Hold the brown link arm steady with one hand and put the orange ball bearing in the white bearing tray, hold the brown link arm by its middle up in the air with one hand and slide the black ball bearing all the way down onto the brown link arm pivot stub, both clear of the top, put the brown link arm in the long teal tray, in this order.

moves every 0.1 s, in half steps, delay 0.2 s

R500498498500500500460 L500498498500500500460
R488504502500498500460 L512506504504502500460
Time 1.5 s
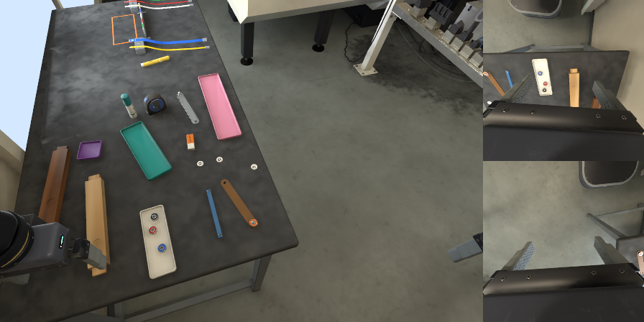C556 R607620284500600500402500481110e595541209 L427616274500600500402500481110e436542198

R468512511500496500460 L530518513510504500460
R445522524500494500460 L557534524516508499500
R423528535500492500460 L577544535524510499460
R407536539500492500460 L591552543528512499460
R405536539502490500472 L593554543528514499466
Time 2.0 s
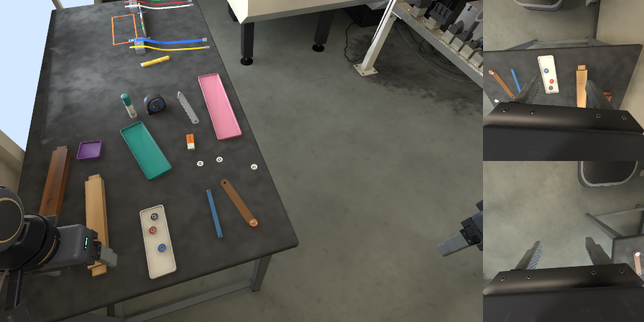C556 R596624289500600500403500477064e595542214 L438622280500599511401502486067e437542198

R401536541502490500500 L598556545530514499500
R403536541500490500500 L598554545530514499500
R403536541500490502500 L597554543530514499500
R403538541502490502500 L597554543530514499500
R403538541502490500500 L597552543530512499500
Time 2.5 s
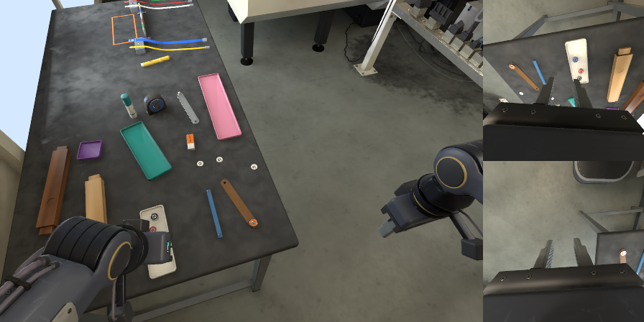C556 R572634300500600499405500469036e592546230 L462637292503594535400504499033e442543205

R403536541500490500500 L598552545530512499500
R405536541500490500500 L598552545530514499500
R403536541502490502500 L597554543528514499500
R403536541502490502500 L597554541528514499500
R405536541502490500500 L597550541530512499500
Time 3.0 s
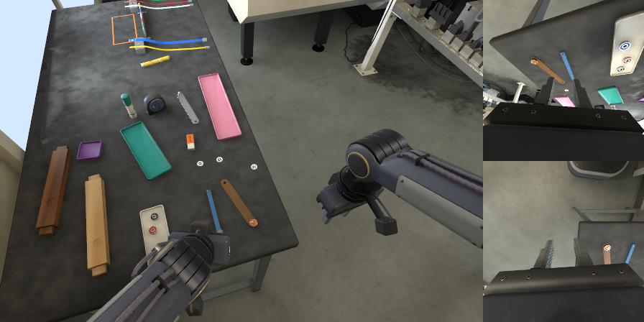C556 R546644311500600500408500461036e582554249 L487651303509582556401503512033e464545220

R405538541500490500500 L585538537528512501500
R403538541500490500500 L563526530522510501500
R403536539502492500500 L533514519514504500500
R401536539502492500500 L512506508
R401536541502490500500
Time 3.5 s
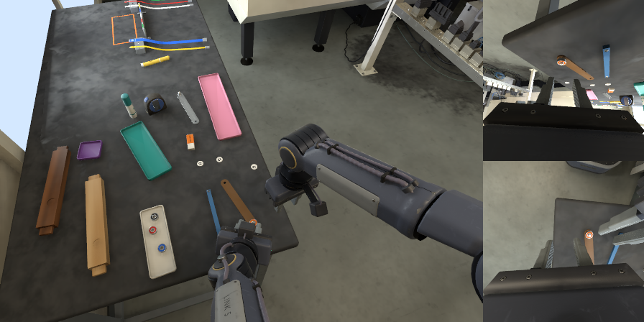C556 R522654322500600499412500453036e565567264 L506661312515570570402500521033e506558222

R403536541502490500500 L498498498
R419530535502492502500
R441522524502494502500
R466512513
R484504505500498500500
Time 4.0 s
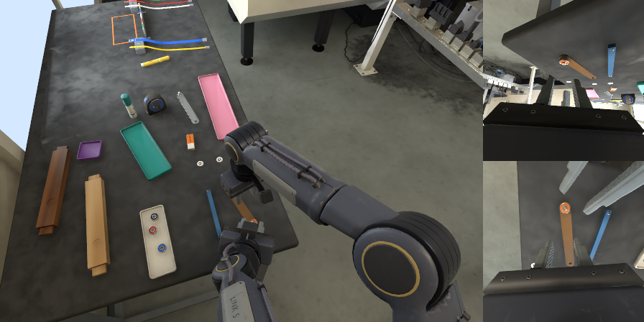C556 R500662332500600500415500447036e546584271 L506661312515569570402500520033e507559222

hold
hold
hold
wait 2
L500498496
R502496496
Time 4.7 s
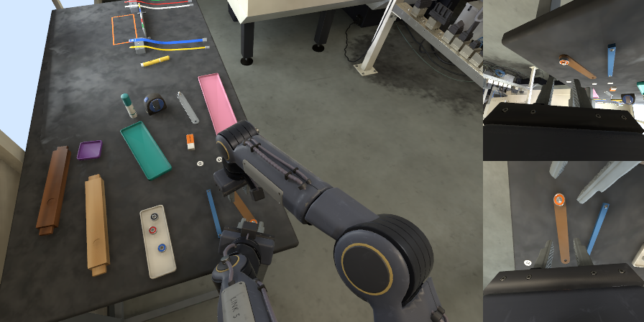C556 R498663333500600500416500446036e544586272 L506661312515569570402500521033e507559222

hold
R500498498
hold
R498502498 L500500500
R498516500 L502508504
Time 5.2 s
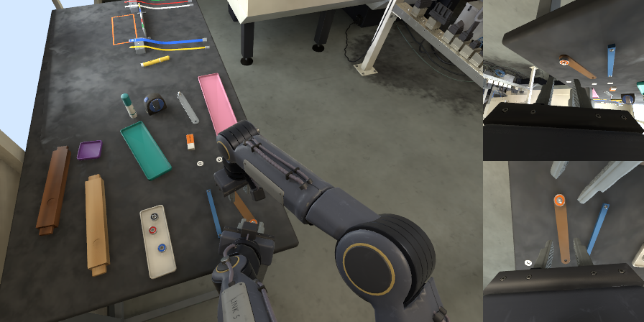C556 R498663333500600500416500446036e544586272 L506661312515569570402500520033e507559222

R498532504 L502518510
R500546506 L502524514
R498550506 L503524516
R498542504 L504524514
R498530500 L504524514
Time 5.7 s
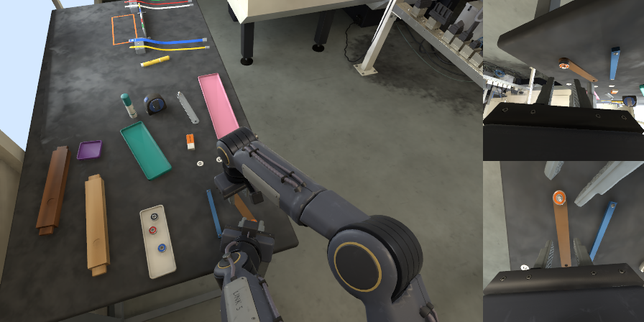C556 R498672334500600499416500446036e543591274 L507666315515570570402500521033e509563226

R500520498 L504522512
R500514498 L502518510
R500510498 L502510506
R500508496
R500504496
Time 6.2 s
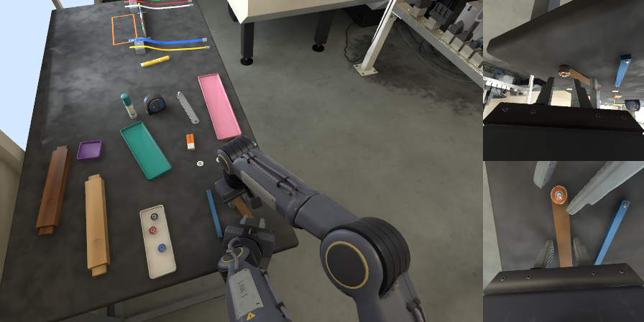C556 R497678335500600500416500446036e542595275 L508671318515570570402500520033e511569229

hold
R500504496
hold
hold
R500500496
R500496496500500500464
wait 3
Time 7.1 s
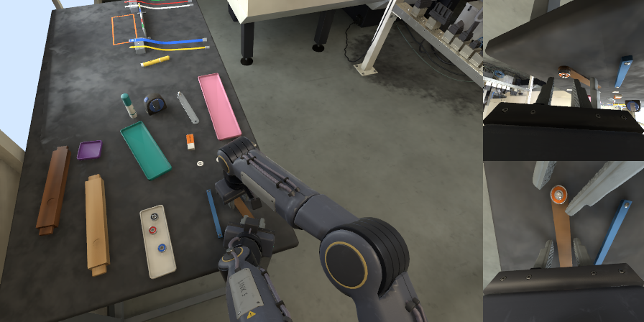C556 R497678335500600500416500446036e542594274 L508671319515569570402500521033e511569230

hold
hold
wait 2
L500504502
L502508508500502500500
L502512508
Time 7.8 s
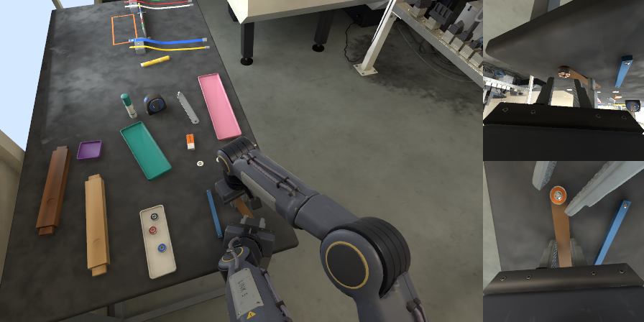C556 R497678335500600500416500446024e542594274 L508671318515569570402500521033e511569230

L500512502
L500510498
hold
hold
hold
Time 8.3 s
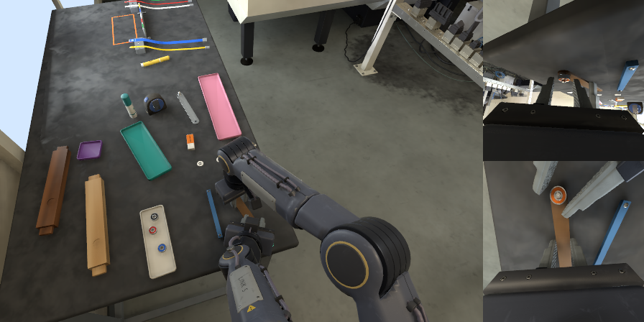C556 R497678335500600500416500446024e542594274 L508674320515570570402500521033e512571232

L500498498500500500467
hold
hold
hold
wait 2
L500494498
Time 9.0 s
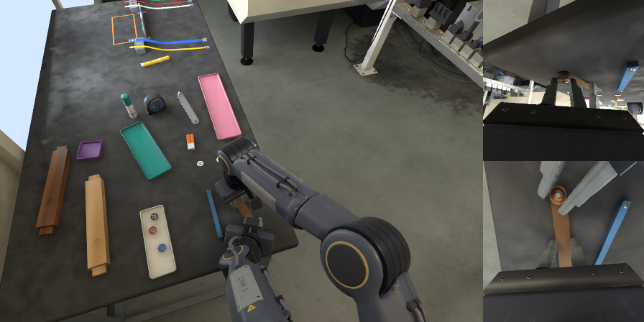C556 R497678335500600500416500446024e542594274 L508674320515570570402500521020e512571232

L500488498
L500480498
L500474498
L498470490
L493470476
L475474467500494500500e505478474
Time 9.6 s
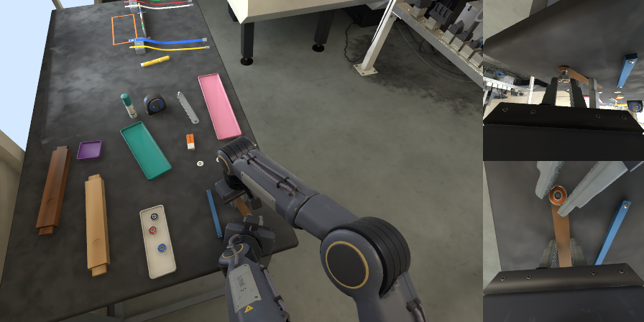C556 R497678335500600500416500446024e542594274 L509670320515569570402500521020e509567230

L445476470500482500500e507484476
L419482479500476500500
L409488485500472500500
L404492489500470500500
L404496489500466500500
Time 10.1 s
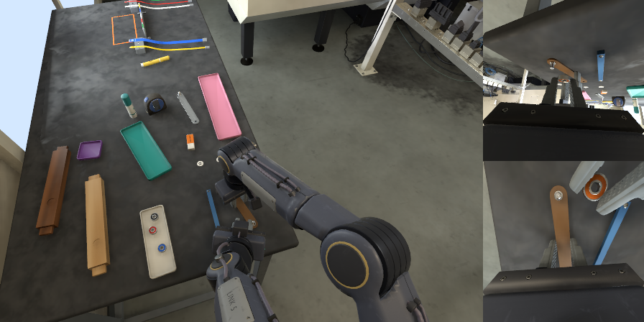C556 R497678334500600500416500446024e542594275 L496664314507570571400500509020e508562225

L398498487500464502500
L396500487500462502500
L396500487500462500500
L404500489502464500500
L408504487502466500500
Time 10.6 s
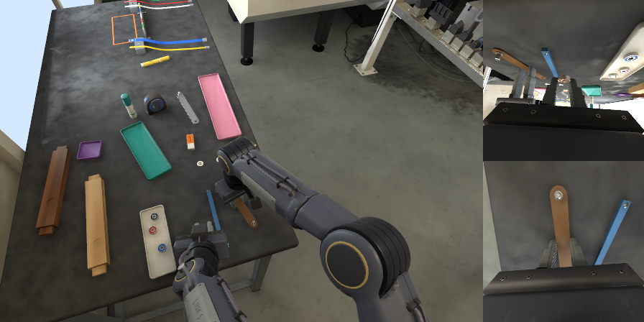C556 R497678335500600500416500446024e542594275 L470664311484570570402500478020e506563228

L406512487500470502500e493526530
L416514489500474502500
L436514492500480500500
L460508493500486500500
L482504495
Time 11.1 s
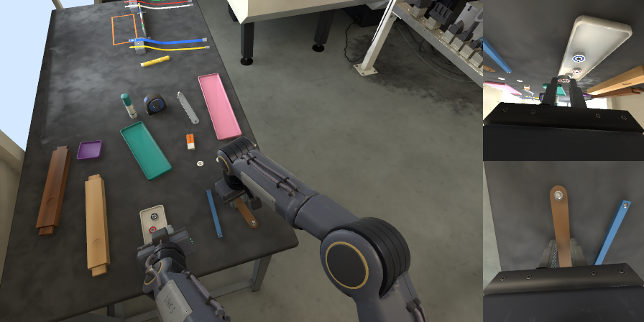C556 R497678335500600500416500446024e542594274 L447666308466569563412500452020e504568234

hold
hold
hold
hold
L500514498
L498530500
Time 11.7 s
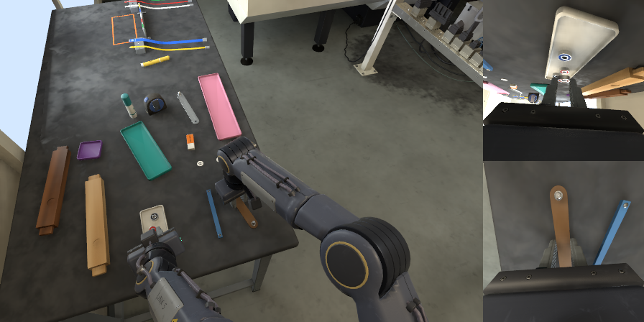C556 R497678335500600500416500446024e542594274 L443667308463569562414500449020e503569235

L498534500
L500528498
L502516498
L500508498500500500510
L500502498500500500507
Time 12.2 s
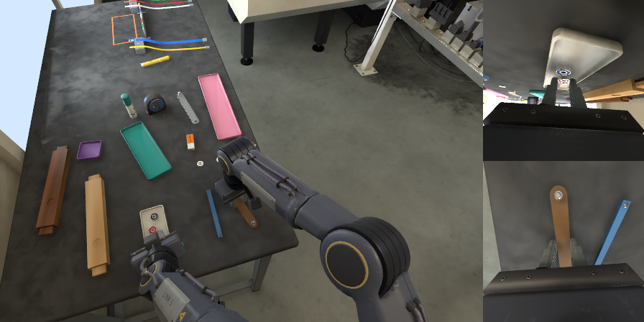C556 R497678335500600500416500446024e542594274 L443675308463569562414500449020e505575239

hold
hold
hold
hold
L500496498
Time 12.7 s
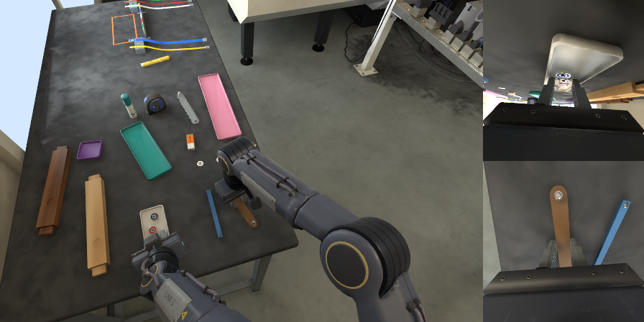C556 R497678335500600500416500446024e542594274 L443675308463570562414500449027e506576239

L500484498
R500496498 L500470500
R500482498 L498464506500494500500
R500464498 L494466514500488500500
R500450498 L493478522502478500500
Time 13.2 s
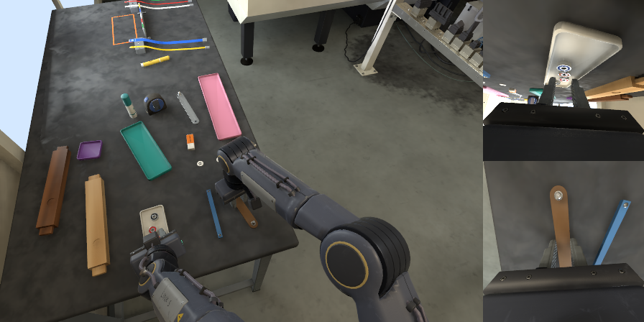C556 R497677335500600500416500446024e542594274 L442670309462570561415500448027e504571237

R500444498 L489490526500470500500
R502442496e506482496 L489500530500466500500
R502442498 L489500532500466500500
R502450498 L489500532500466500500
R500460498 L489500530500466500500
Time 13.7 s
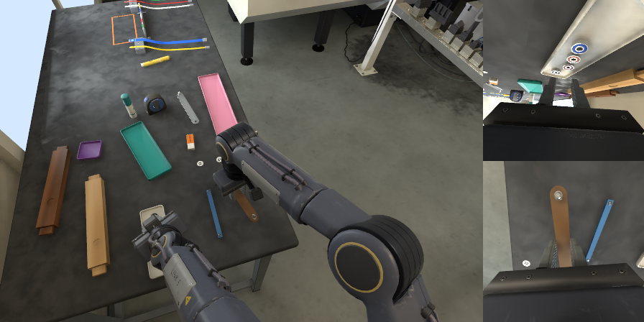C556 R497663335500600500416500446024e543588273 L440668316448570549431500428027e506575239

R500476496 L489500528502468500500
L493500524502474500500
L494498512500484500500
hold
L500498498
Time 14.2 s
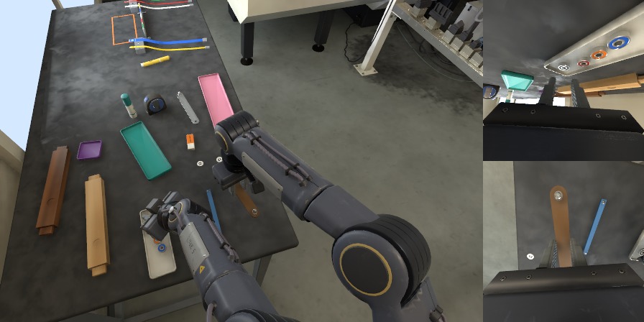C556 R497658335500600500416500446024e543586272 L438668323437570535451500413027e506584245

hold
hold
hold
L500512498
R500496498 L500524498
L500530500
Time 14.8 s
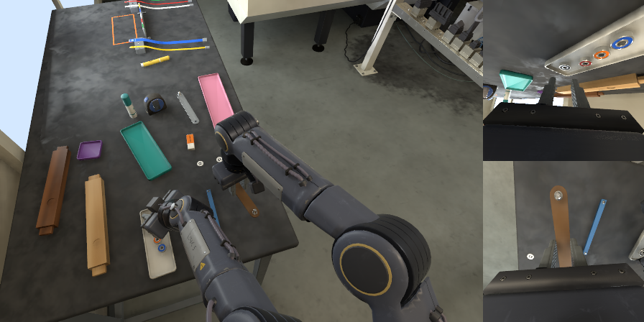C556 R497658334500600500416500446024e543586272 L438669323437570535451500413027e506585245

L500524500
L500516498
hold
L500502496
hold
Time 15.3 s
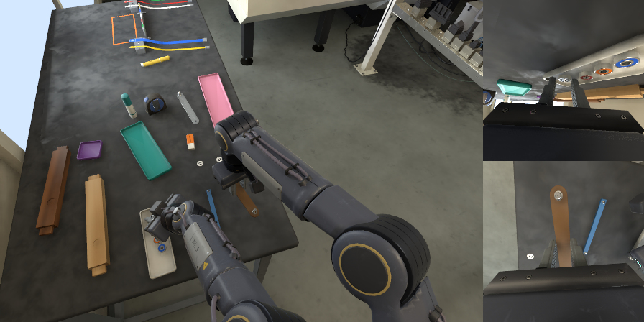C556 R497658335500600500416500446024e543586272 L438675323437570535451500413027e506589247

L500498498500500500472
hold
hold
hold
hold
hold
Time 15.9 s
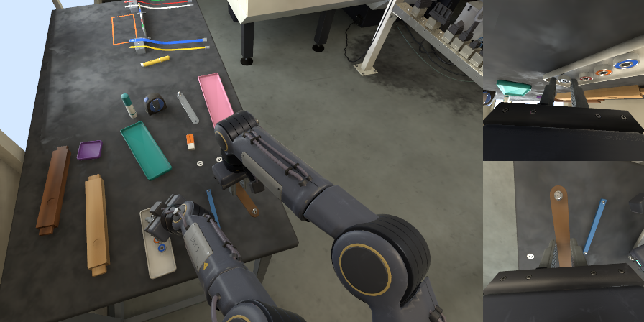C556 R497658335500600500416500446024e543586272 L438675323437570535451500413021e506589247

L500488498
L500472498e490480496
L504456492500504500500e494464486
L513448484500510500500e501452474
L527448471500520500500e511442460
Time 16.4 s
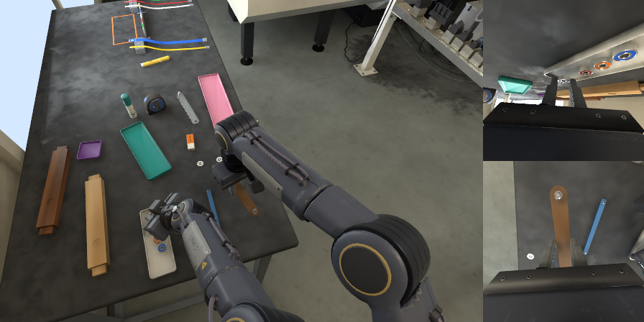C556 R497658335500600500416500446024e543586272 L438670323438570536450500413020e505585245

L543456459500530500500e516438447
L550462448500538502500e518436439
L552464444500538500500
R498498492500506500500 L554466446500538500500
R493498480500518500500 L554468448500538500500
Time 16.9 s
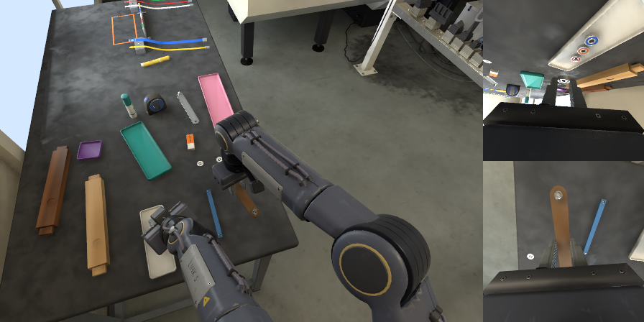C556 R497658335500600500416500446024e543586272 L449659312450569551429500430020e509568230

R491498470500528500500 L554472452500540500500
R487496464502532500500 L557474456500540500500
R487498464500534500500 L559476460500538500500
R487496464500536500500 L567476462500538500500
R489496464500534500500 L575480467500538500500
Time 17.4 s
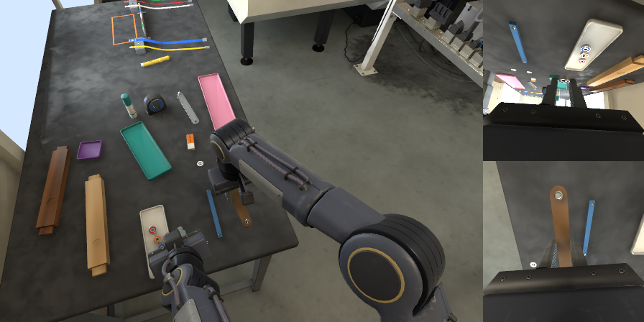C556 R495658328500600500405500467024e544580269 L464652301470569566409500459020e508555214

R487496462500534500500 L585486473500538500500
R489498464500534500500 L587490481500538498500
R489498468500532500500 L586494487500540498500
R491498476500522500500 L572498498500534500500
R496498488500510500500 L544502511500520500500
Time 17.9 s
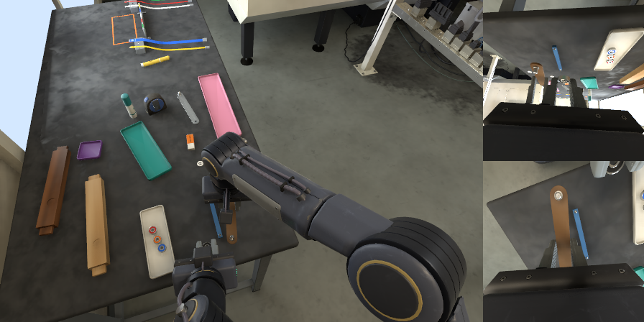C556 R492658319500600500400500498024e543574265 L485648295495569572400500493020e505548204

L521506521
R500498498 L507508526
L503506520
L500502508500502500500
hold
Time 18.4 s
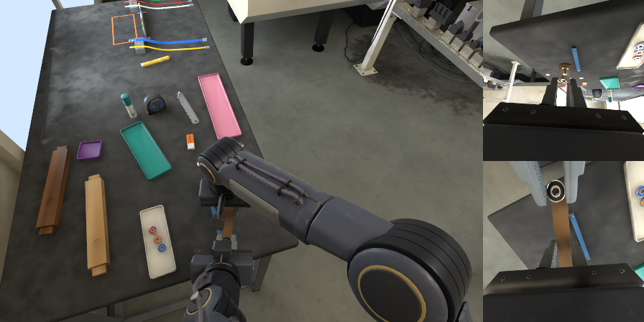C556 R491658318500600500400500502024e543573264 L491650300501569572400500502020e503549209

L500498498
hold
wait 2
L498500496
L498504496
hold
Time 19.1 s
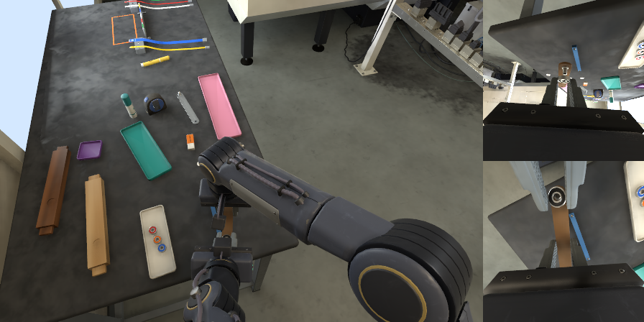C556 R491658318500600500400500502024e543573264 L491650300502570572400500503020e503549209

L500502496
hold
hold
hold
L500502498500496500500
L500502498500492500500
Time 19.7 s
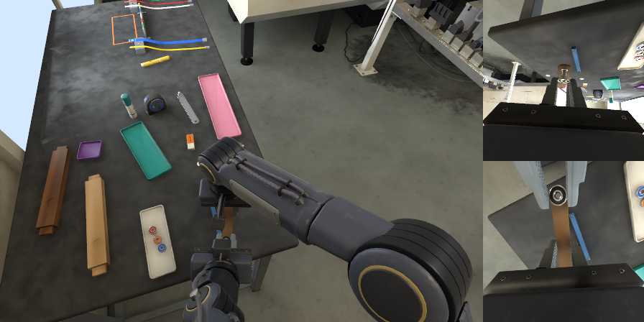C556 R491658318500600500400500502024e543573264 L491651300502570572400500503020e503549210

L500502498500490500500
L500502498502490500500
L498502498502490500500
L500502498500490500500
L500502498500490500500
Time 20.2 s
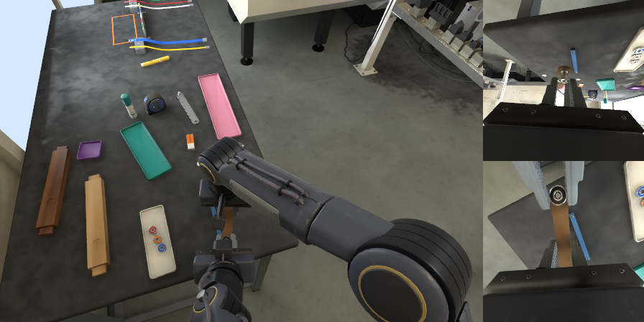C556 R491658318500600500400500502024e543573264 L491652300496569572400500495020e509552208

L500502498500492500500
L500500498500494500500
hold
hold
L500500498500496500509
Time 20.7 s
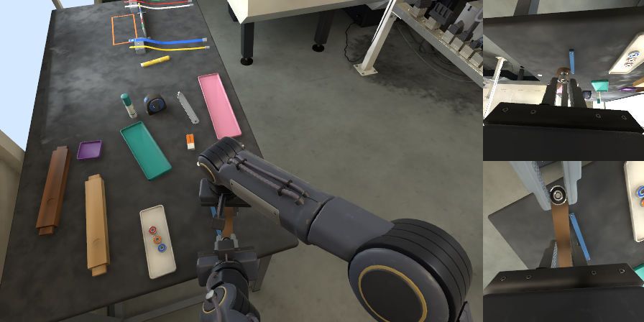C556 R491658318500600500400500502024e543573264 L491653300491569571401500488020e512554208

L500502498500492500500
L500504498500490500500
L500506498500492500500
L500506498500492500500
L500504498502492500500
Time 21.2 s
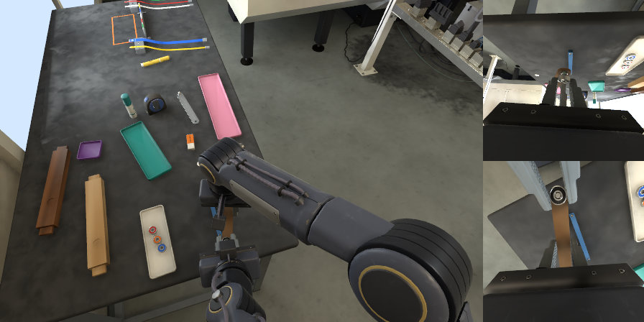C556 R491658318500600501400500502024e543573264 L491654300487570571402500482021e515556207

L500502498502494500500
L500502498500496500512
hold
hold
hold
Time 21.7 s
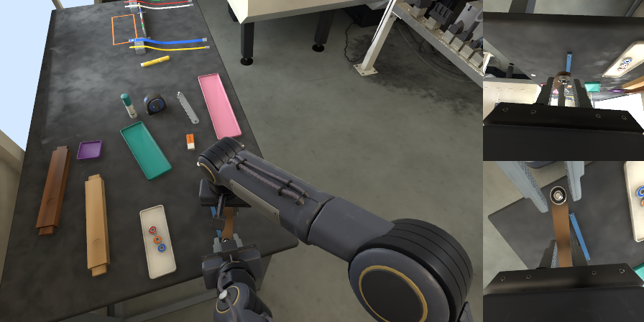C556 R491658318500600500400500502024e543573264 L491655300484569570403500478033e518558206

Le488494506
hold
hold
Le486494506
hold
hold
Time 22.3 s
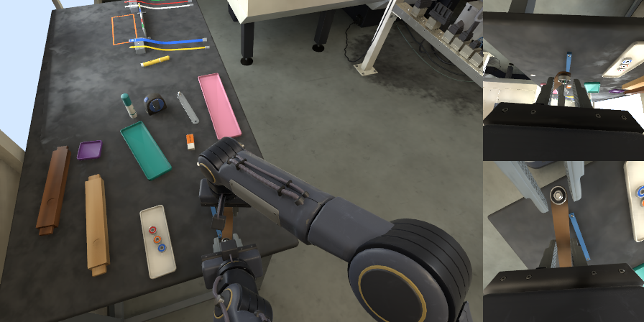C556 R491658318500600500400500502024e543573264 L491655300484569570403500478033e516556207

Le484492509
hold
hold
Le480490511
hold
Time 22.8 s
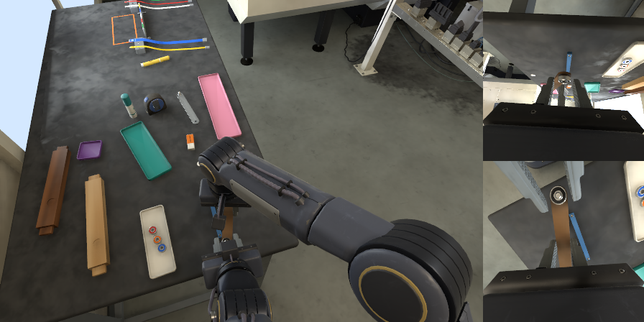C556 R491658318500600500400500502024e543573264 L491655300484569570403500478033e513555208

Le470486515
hold
Le455482520
Le441480526
Le429480530
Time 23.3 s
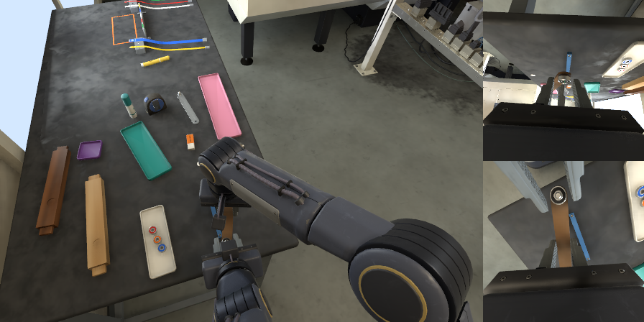C556 R491658318500600500400500502024e543573264 L491655300484569570403500478033e506552211

L500494488e440482516
L499484472e460480491
L500476454e479476467
L500470444e484474452
R500484498 L498466434e482470439
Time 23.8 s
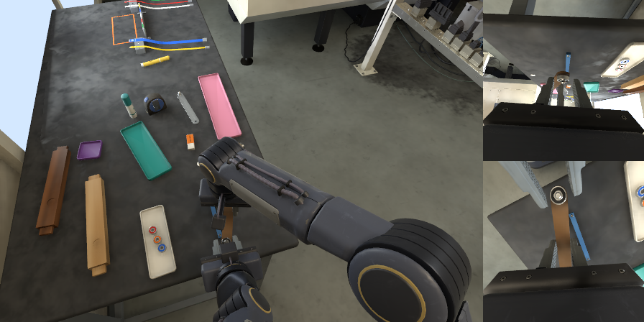C556 R491658318500600500400500502024e543573264 L490653296484569570403500477033e493546211

R500464498 L497460420e471466423
R500448498 L499460420e463468423
R500444498 L498468434500500500500e464476439
R500456498 L499482458
R500476498 L499492482
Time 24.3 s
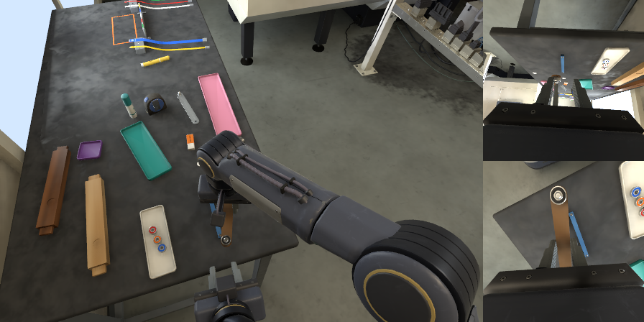C556 R491651318500600500400500502024e543570263 L490643278484569570402500478033e485538193

L500498496
hold
hold
B500499501
B500496504
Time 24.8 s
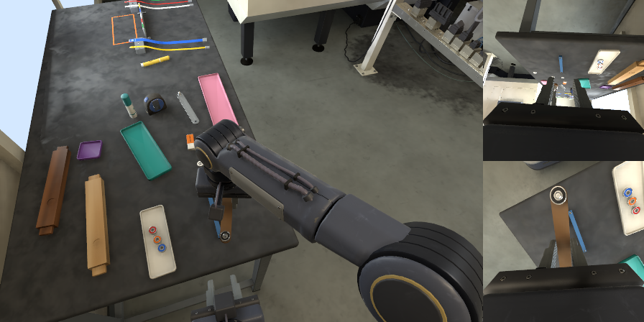C556 R491646318500600500400500502024e543569262 L490642275484569570402500478033e483537191

B500492509
B500487514
B500482519
B500477524
B501473528
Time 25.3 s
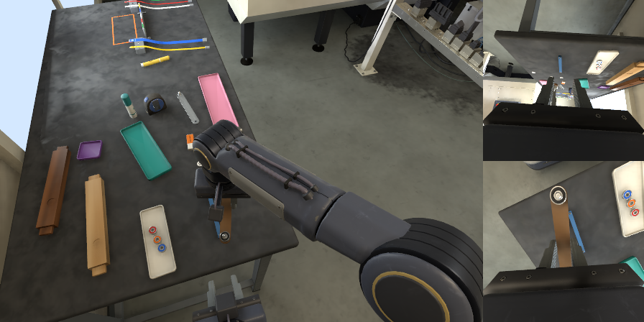C556 R490646318500600500400500498024e545569264 L491642275481569570403500474033e488537191

B501468533
B501465537
B501461542
B502456547
B502452551
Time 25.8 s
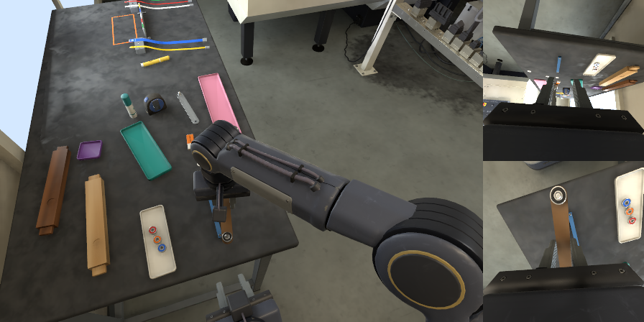C556 R489646317500600500401500486024e550569270 L495642274473569567407500462033e502537191

B503449554
B503445558
B503442562
B503439565
B504436568
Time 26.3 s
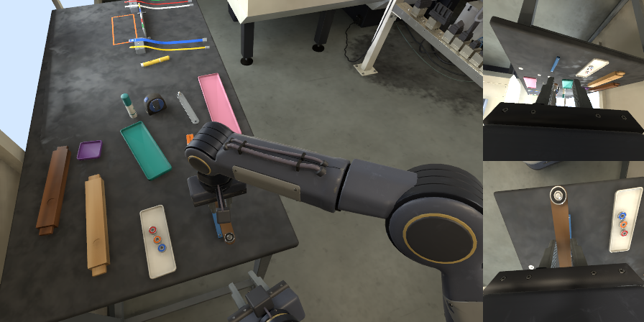C556 R487647316500600500406500466024e556570282 L501642275460569560417500445033e525537195

B504434570
B504431573
B505429576
B505426578
B505426578
